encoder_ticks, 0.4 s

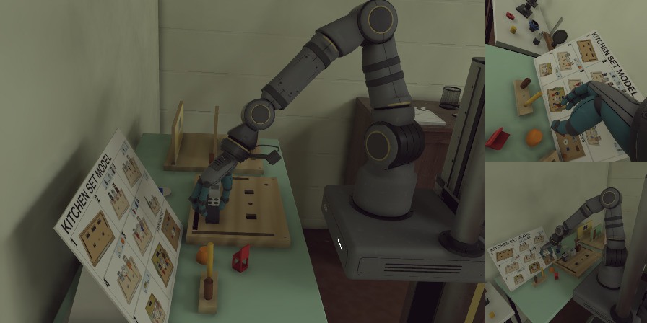R joints 59 19 69 128 5 11 -37, 455 100 137, 4 -1 -100, 82 58 3, 32, tips 13 17 104, 18 62 105, 3 62 105. Torso joints 541. Base. Camera 449 933 621, -6 -91 -41, -100 3 6
2719,2261,2830,3500,2101,2173,1629,32,13,17,104,18,62,105,3,62,105,541,0,0,2048

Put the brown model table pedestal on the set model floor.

2433,2399,2687,3384,1995,2217,1607,32,13,17,104,18,62,105,3,62,105,541,0,0,2048
